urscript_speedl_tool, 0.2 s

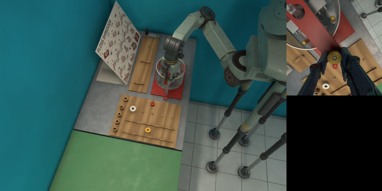R 132 1049 774, 0 100 0, 64 0 -77, 28. Base. Camera 2009, 0 84 54, 100 0 0

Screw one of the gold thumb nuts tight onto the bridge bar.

speedl(in_tool([0.000, 0.000, 0.000, 0.00, 0.00, 0.00]), a=5)
rq_move(213)
set_base([0.000, 0.000, 0.00])
